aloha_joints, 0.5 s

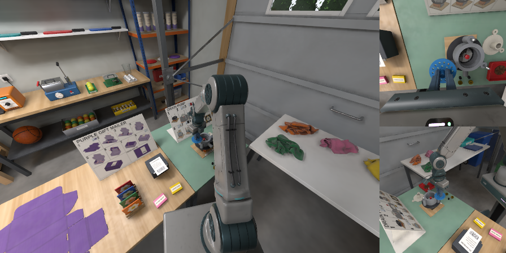R joints 5 33 4 105 -4 42 -27, 560 -16 193, -1 0 -100, 48 -88 0, 12. Torso joints 604. Base. Camera 5 135 822, 72 -13 -68, -18 -98 0
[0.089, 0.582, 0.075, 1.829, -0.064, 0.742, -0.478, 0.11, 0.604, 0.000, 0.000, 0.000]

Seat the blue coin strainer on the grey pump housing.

[0.197, 0.752, 0.065, 1.605, -0.069, 0.794, -0.601, 0.00, 0.604, 0.000, 0.000, 0.000]
